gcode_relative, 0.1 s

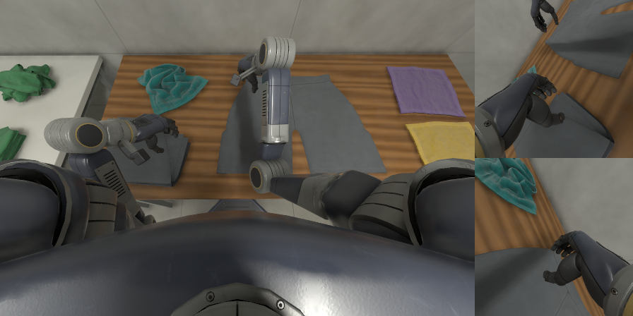R 567 -44 928, 12 -12 -99, 86 52 4, 50, tips 15 15 125, 21 81 126, 4 81 125, -12 79 122, -27 81 109. L 329 224 925, 1 0 -100, -86 52 0, 50, tips 15 -15 125, 21 -80 126, 4 -81 125, -12 -79 122, -27 -81 109. Base. Head 0 69. Camera 88 1 1405, 36 0 -93, 0 -100 0

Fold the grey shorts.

T1 G91 G1 X10.8 Y-2.2 Z-4.4 A-0.9 B-0.6 C3.5 S47.7
T1 M100 (index) 0.0 1.5 0.0
T1 M100 (middle) 0.0 2.1 0.0
T2 G91 G1 X-2.6 Y-13.1 Z-4.0 A0.0 B-0.2 C-3.6 S47.4
T2 M100 (thumb) 0.0 -2.7 0.1
T2 M100 (middle) 0.0 -3.1 0.0
